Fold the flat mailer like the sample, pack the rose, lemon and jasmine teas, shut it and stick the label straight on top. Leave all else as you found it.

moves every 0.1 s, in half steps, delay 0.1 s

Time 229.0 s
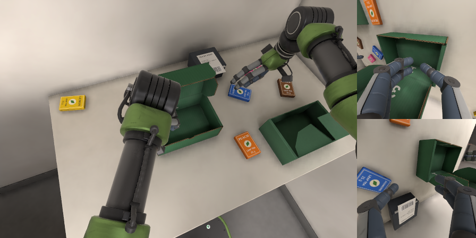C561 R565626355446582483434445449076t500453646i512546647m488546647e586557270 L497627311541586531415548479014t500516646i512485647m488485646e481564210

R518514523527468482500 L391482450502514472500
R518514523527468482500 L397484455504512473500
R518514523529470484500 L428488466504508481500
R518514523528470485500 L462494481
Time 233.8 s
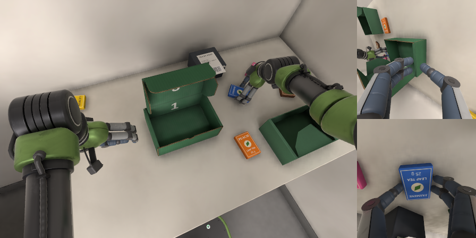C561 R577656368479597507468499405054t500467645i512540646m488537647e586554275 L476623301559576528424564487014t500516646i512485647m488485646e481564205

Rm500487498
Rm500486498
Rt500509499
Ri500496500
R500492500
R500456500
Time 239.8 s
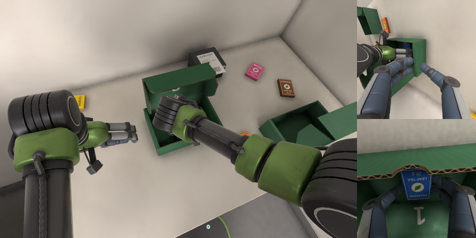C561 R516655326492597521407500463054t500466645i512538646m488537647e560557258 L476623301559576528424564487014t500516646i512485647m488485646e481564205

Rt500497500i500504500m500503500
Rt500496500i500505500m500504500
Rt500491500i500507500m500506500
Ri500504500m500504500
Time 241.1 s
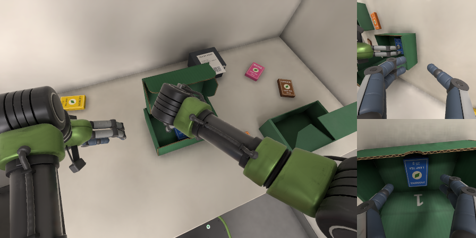C561 R517639325491597521407500463100t500441646i512558646m488558647e567560252 L460624302549582530418555485060t500539646i512462647m488462647e479564208

R579438448 L382504507500494527500t500521499i500479499m500479499
R601464437500498500500 L382504507500494527500t500512499m500487499
R611474436500494500500 L382504507500494527500
R616480450502484501500 L383504506500494527500m500498500
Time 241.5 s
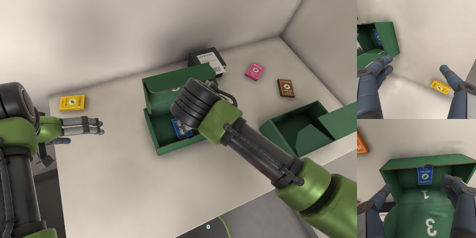C561 R532630316491597521408500462102t500440645i512559647m488559647e582564238 L439625304535588531411541482100t500559645i512442646m488442646e476563213

R613484475502476501500 L383504506502494528500i500499500
R597488522502470501500 L383504506499494529500
R579492568503468502500 L382504507499494529500
R563496601504470501500 L381506509500494527500
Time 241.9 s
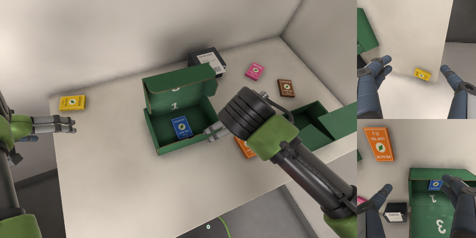C561 R549628317486597520415498448102t500440645i512559647m488559647e591564228 L419626305519593532406527479102t500560645i512441646m488441646e471562219

R556500615504470501500 L381506509500494527500
R550500621504472501500 L382506507500494527500
R547498621504470501500 L385504507502494528500
R538498623504470501500 L385504507502494528500
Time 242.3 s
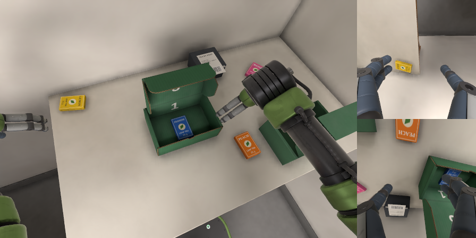C561 R557628337482597518425498433102t500440645i512559647m488559647e586564236 L397627307504594533404512476102t500560645i512441646m488441646e464560225

R527498624504470501500 L391502506500494527500
R515498628504472501500 L422502503501496520500
R507496629505472503500
R504496630505472503500
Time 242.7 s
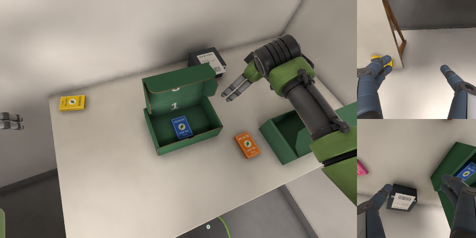C561 R561628359478596516438499421102t500440645i512559647m488559647e582562253 L382628308492594533403501474102t500560645i512441646m488441646e459557230

R503496620503474502500
R504496584504482501500
hold
R500498510
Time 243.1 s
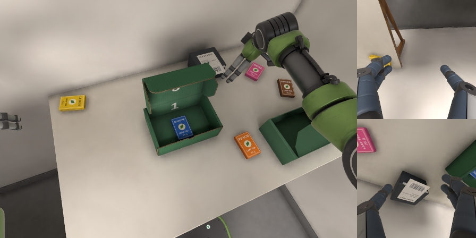C561 R561628376475596515448500414102t500440645i512559647m488559647e581557269 L382628309491594533403500474102t500560645i512441646m488441646e459558229

hold
R500498497500500500500
hold
hold
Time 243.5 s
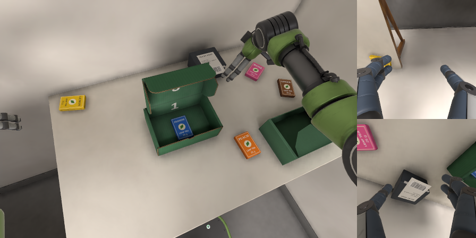C561 R561628376475596515449500414102t500440645i512559647m488559647e581557269 L382628308491594533403500474102t500560645i512441646m488441646e459558229

hold
hold
L503496500
hold
hold
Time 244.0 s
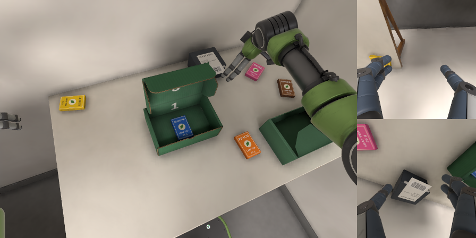C561 R561628376475596515449500414102t500440645i512559647m488559647e581557269 L382628309491594533403500474102t500560645i512441646m488441646e459558229

hold
L501498498 B501499499
B506493496
B515482490
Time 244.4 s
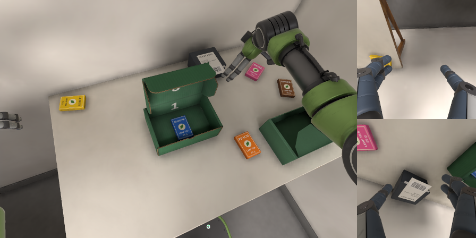C561 R562628376475596515448500414102t500440645i512559647m488559647e582557270 L383628310491594534403500475102t500560645i512441646m488441646e460558231

B524470483
B531462477
B533459476
B532461478
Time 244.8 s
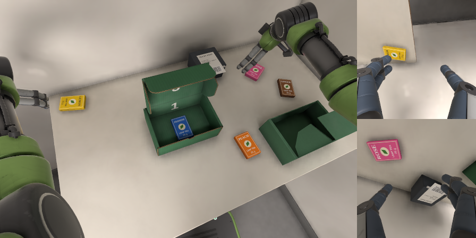C561 R585629391476596516443500418102t500440645i512559647m488559647e597557283 L402628336493594534402500481102t500560645i512441646m488441646e473558252

B525469482
B516481488
hold
hold
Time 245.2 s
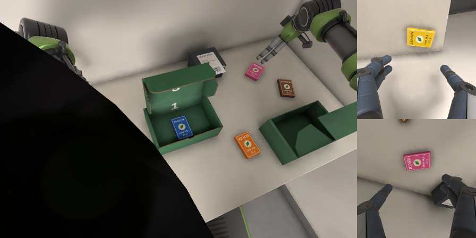C561 R600629400476596517440499420102t500440645i512559647m488559647e607557290 L415628351494594534401499484102t500560645i512441646m488441646e482558263

hold
hold
hold
hold
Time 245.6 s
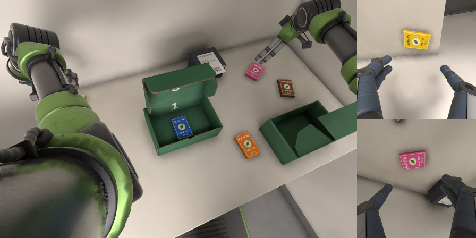C561 R597628398477596518440500420102t500440645i512559647m488559647e607557290 L413628349495594534401500484102t500560645i512441646m488441646e481558263

hold
hold
hold
hold
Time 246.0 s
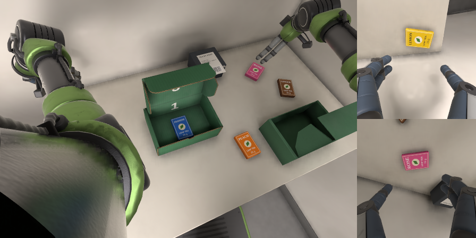C561 R598628399477596517440500420102t500440645i512559647m488559647e607557290 L414628350494594534401500484102t500560645i512441646m488441646e482558263

hold
hold
hold
R503506500e500506503 L503504500e499506502
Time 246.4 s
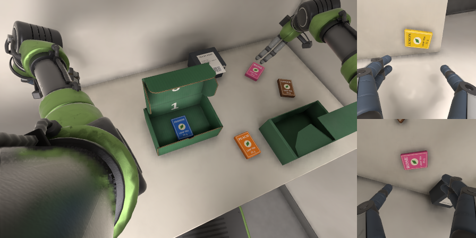C561 R598628399477596517440500420102t500440645i512559647m488559647e607557290 L413628350494594534401500484102t500560645i512441646m488441646e482558263

R502518497e500518503 L502518497e499520502
R501532496e500534503 L501532496e499534502
R500538497e500538503 L500538497e498538503
R501530498e499532504 L501530498e498532503
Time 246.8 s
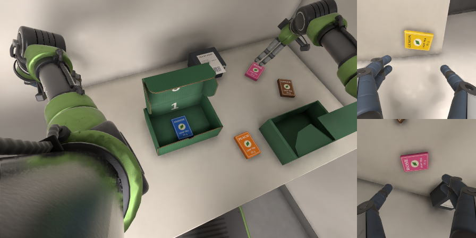C561 R598633398477596517440500420102t500440645i512559647m488559647e607562290 L414633350494594534401500484102t500560645i512441646m488441646e482562263

hold
hold
hold
hold
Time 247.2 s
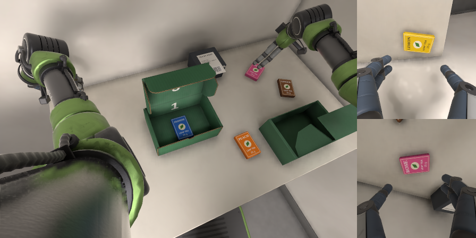C561 R598635399477596517440500420102t500440645i512559647m488559647e607564290 L414635350494594534401500484102t500560645i512441646m488441646e482565263

R501532498500498500500 L498532496
R501566498500494500500 L496564495500502500500
R501590498 L496590495
R502594501502496501500 L496594495
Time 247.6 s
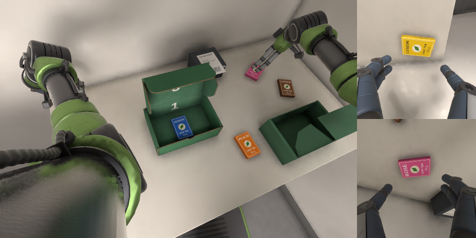C561 R598644399476596517442500419102t500440645i512559647m488559647e607563293 L413644349495594534401500485102t500560645i512441646m488441646e480563266

R501580498 L501580496
R502560497 L502560494
R501532496 L503532495
hold
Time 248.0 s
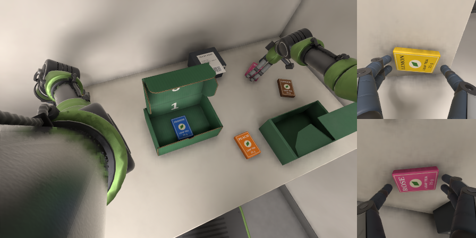C561 R598655399476596517443500418102t500440645i512559647m488559647e607560298 L413655349495594534401500485102t500560645i512441646m488441646e477561270

hold
L501500498
hold
hold
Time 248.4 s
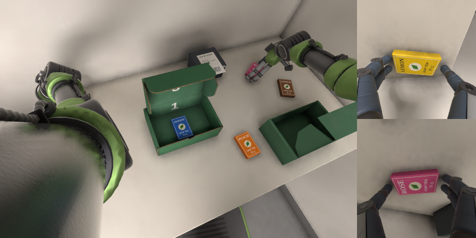C561 R598656399476596517443500418102t500440645i512559647m488559647e607559300 L413656349495594534401500485102t500560645i512441646m488441646e476560271

hold
Rt500505500i500495500m500496500 L501500498500500500500t500494500i500506500m500505500
hold
Rt500505500i500495500m500496500 Lt500494500m500505500
Rt500505500i500494500m500496500 Lt500494500i500507500m500505500
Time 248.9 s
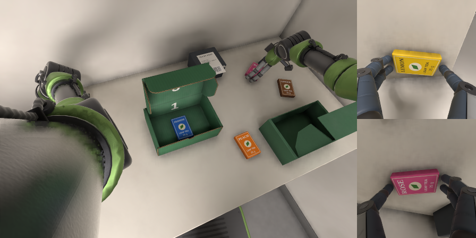C561 R598656399476596517443500418096t500443645i512557646m488556647e607559300 L413656349495594534401501485095t500555645i512443646m488444646e476560271

Rt500505500i500494500m500496500 Lt500494500i500507501m500505500
Rt500505500i500494500m500496500 Lt500494500i500507501m500506500
Rt500505500i500494501m500496500 Lt500499500i500507501m500501500
Rt500501500i500499501m500496500
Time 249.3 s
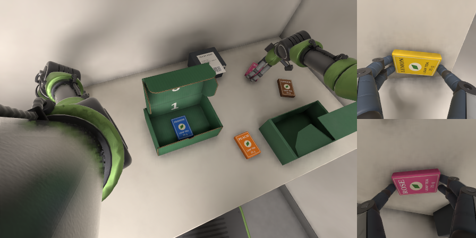C561 R598656399476596517443500418086t500449645i512552646m488552647e607559300 L413656349496594534401501485086t500550645i512446646m488448646e476560271

Rt500502500i500497500m500499500 Lt500501500
R501500498t500507500i500494500m500496500 Li500506500
Rt500511500i500491500m500493500
Rt500511500i500490500 Li500506500
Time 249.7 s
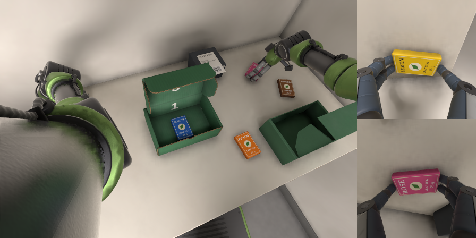C561 R598656399476596517443500418084t500450645i512551646m488551647e607559300 L413656349496594534401501485087t500551645i512448646m488448646e476560271

Rt500511500i500488500m500491500 Lt500498501i500502501
Lt500493501i500505501m500505501
Rm500491500 Lt500489500i500508501m500508501
Lt500488500i500511501m500509501
Lt500490499m500509500
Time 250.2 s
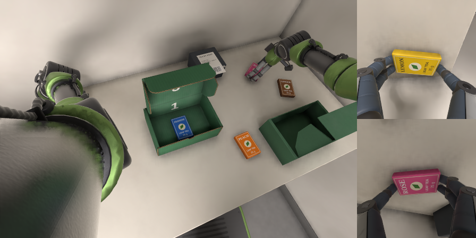C561 R598656399476596517443500418082t500451645i512551646m488551647e607559300 L413656349496594534401501485083t500548646i512448646m488449647e476560271

Li500512501m500510500
hold
Lt500491500
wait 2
R503458500 L500456497
R501414498 L501414496
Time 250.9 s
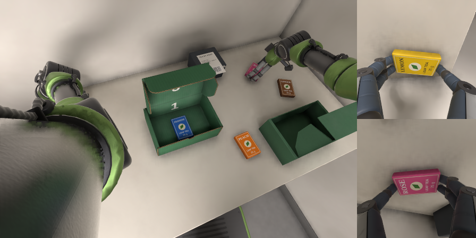C561 R598655399476596517442500418082t500451645i512550646m488550647e607560299 L413655349496594534401501485082t500549645i512450647m488449647e476560270

R499380492 L512382486
R492376477500504500500 L528378474
R479402446500514500500 L552404451500496500500
R466434417500526500500 L573434431500494500500
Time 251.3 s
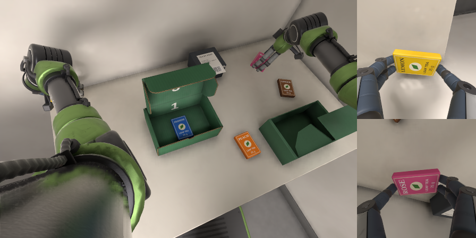C561 R597635396477596518440500420082t500451645i512550646m488550646e607565287 L416635346495594534401500484082t500549645i512450647m488450647e485566259

R455464394500534500500 L588464417500494500500
R451480385500538500500 L594476412500494500500
R449486381500538500500 L595482410500494500500
R450490379499538502500 L597484412500492500500
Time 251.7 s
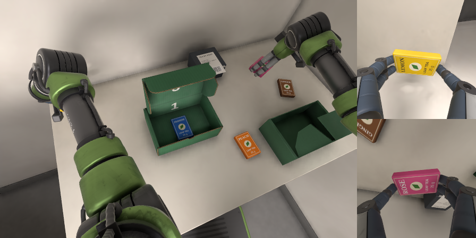C561 R589630377481596523425501434082t500451645i512550646m488550646e606570269 L432630331493594534402500480082t500549645i512450647m488450647e497571242

R451490382499538502500 L599486416498492499500
R454492389499536502500 L601488419498492499500
R468494421500526500500 L605492425494492498500
L607496428488490496500
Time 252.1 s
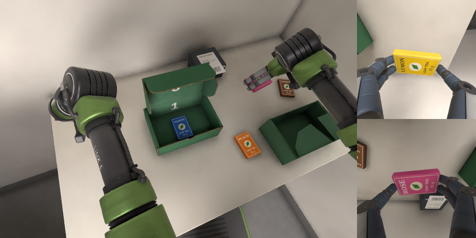C561 R581629359486595526413500451082t500451645i512550646m488550646e609571257 L449628317491594532403500475082t500549645i512450647m488450647e506570225

R495500487 L608496434477486494500
L609498440469482495500
L612500445468480500500
L616502450471480506500
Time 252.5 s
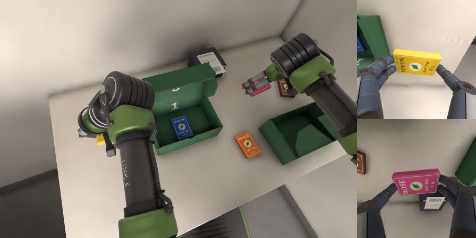C561 R580629357486595526412500453082t500451645i512550646m488550646e609571256 L467628306490598517406497466082t500549645i512450647m488450647e504569217

L623502464483484510500t500489500i500509500
L626502484498490513500
L627506507514498508500
L626508526525504503500
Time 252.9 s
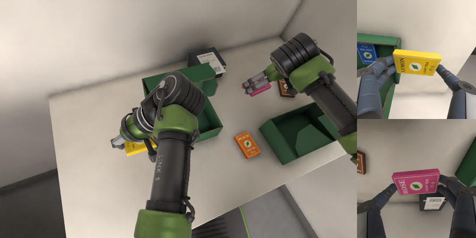C561 R580629357486595526412500453082t500451645i512550646m488550646e609571256 L488628302482598513409489460082t500549645i512450647m488450647e497569218

L624508536531508495500
L618508537531510490500
L584506527522508489500
L546504515513504492500
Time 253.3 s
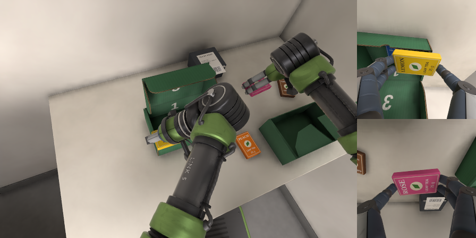C561 R580629357486596526412500453082t500451645i512550646m488550646e609571256 L506630308485595528407496463082t500549645i512450647m488450647e494569220

hold
R500498497 L504500501
hold
hold
hold
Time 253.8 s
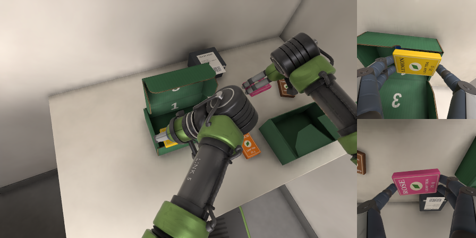C561 R580629357486596526412500453082t500451645i512550646m488550646e609571256 L509630309488594532407500463082t500549645i512450647m488450647e494570221

hold
R500498497
L500500497
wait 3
L515504535
L528514568
L535532589
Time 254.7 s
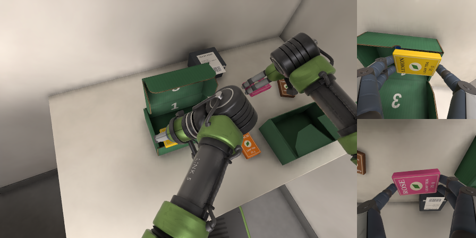C561 R580629357486595526412500453082t500451645i512550646m488550646e609571256 L510631312488594532407500463082t500549645i512450647m488450647e496570226

L533552582
L522576555
L512590528
L503582507
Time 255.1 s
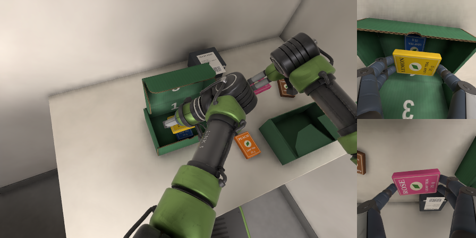C561 R580629357486596526412500453082t500451645i512550646m488550646e609571256 L515641325487594532407500463082t500549645i512450647m488450647e502571238

L500560500
L500534497
hold
hold
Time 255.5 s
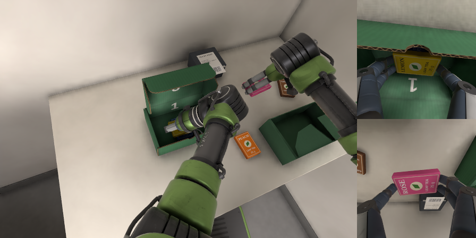C561 R580629357486595526412500453082t500451645i512550646m488550646e609571256 L515651325487594532407500463082t500549645i512450647m488450647e503571240

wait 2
Lt500495500i500505500m500504500
Lt500501500i500500501m500501500
Lt500502500i500499500m500498500
Lt500502500i500497500m500497500
Lt500503500i500496500m500496500
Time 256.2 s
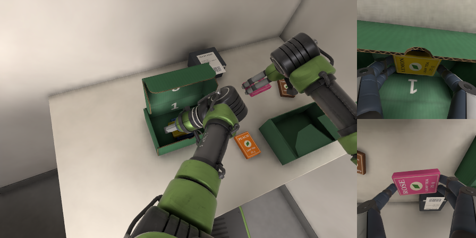C561 R580629357486595526412500453082t500451645i512550646m488550646e609571256 L516651325488594532407500463087t500551645i512448647m488448647e503571240

Lt500507500i500494500m500495500
Lt500506500i500497500m500497500
Lm500499500
Lt500501500
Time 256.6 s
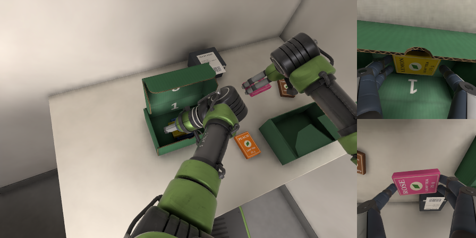C561 R580629357486595526412500453082t500451645i512550646m488550646e609571256 L516651325488594532407500463097t500558645i512444647m488444647e503571240

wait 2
L500456497
L496414492
L488390469
L476398444
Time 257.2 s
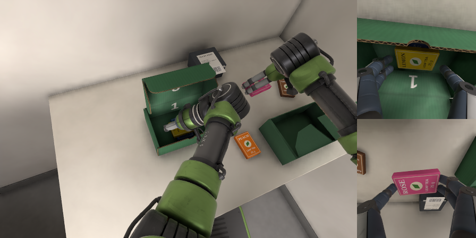C561 R580629357486596526412500453082t500451645i512550646m488550646e609571256 L515642325488594532407500464097t500558645i512444647m488444647e501571236

L468420421497504498500
L463440410490508493500
L465456421481514489500
R497500490 L474464440473520486500
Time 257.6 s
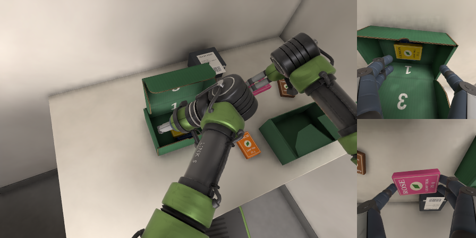C561 R580629357486595526412500453082t500451645i512550646m488550646e609571256 L510629312491595529406502466097t500558645i512444647m488444647e495570222

R490500456500502500500 L480466456470524484500
R481500416500504500500 L485468462469526481500
R474500384500504500500 L485468465471528479500
R468498372500504500500 L487466466475528477500
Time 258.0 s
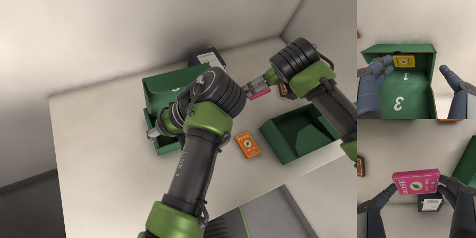C561 R578629349487596527411500454082t500451645i512550646m488550646e613571249 L507624304504599513402507479097t500558645i512444647m488444647e496569218

R454498374499506502500 L489466470477530477500
R441498382499506502500 L490468473478530475500
R423500397497506500500 L488470475480532473500
R410502405497506500500 L486468475481530472500
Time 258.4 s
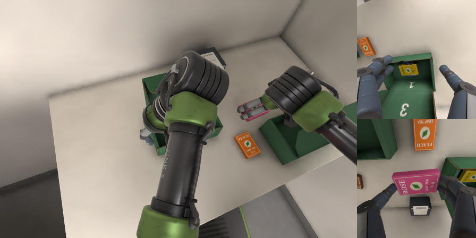C561 R571629330487595527410500457082t500451645i512550646m488550646e620570243 L505619299518598499402517493097t500558645i512444647m488444647e498569217

R399500414 L480468473484530471500
R394500421499504502500 L472466470488528469500
R387500442499506502500 L461464468491526467500
R383502471 L451466468494518471500
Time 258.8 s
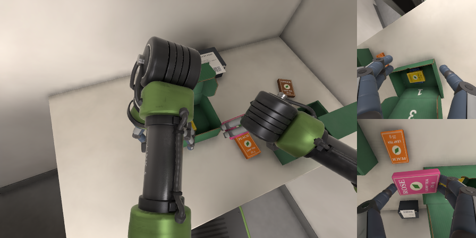C561 R553629314488595528408500460082t500451645i512550646m488550646e617570251 L502612294535592483407537509097t500558645i512444647m488444647e502569217

R382504515497506500500 L437474475497500483500
R393506544497506500500 L427484485500478497500
R427504544 L429490494503464510500
R464502526 L438494501503460517500
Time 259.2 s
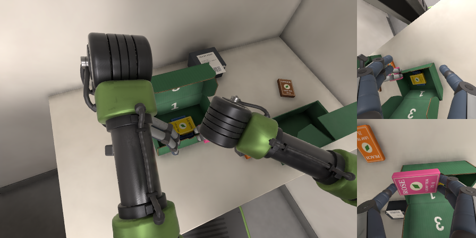C561 R536630315489596527407500463082t500451645i512550646m488550646e604571257 L493608291544588481412546509097t500558645i512444647m488444647e505569218

L449496503504460522500
L457496506505462523500
L455498512508464523500
L451498521515468520500
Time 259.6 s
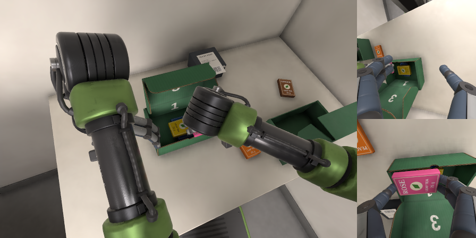C561 R531630318489596527407500464082t500451645i512550646m488550646e599570260 L481608292536593495407535486097t500558645i512444647m488444647e507569219

L446500538524480515500
R500498500 L442500555533496509500
L438500574532506500500
R501498498 L437498585527510497500
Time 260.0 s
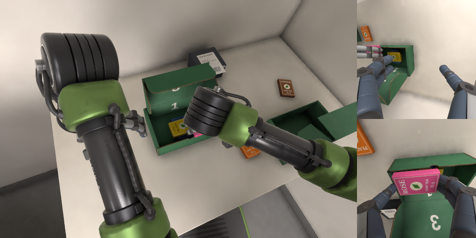C561 R531630318489596527407500464082t500451645i512550646m488550646e599570260 L472608299529595512407531481097t500558645i512444647m488444647e508570221

L454498565
L476498534
hold
hold
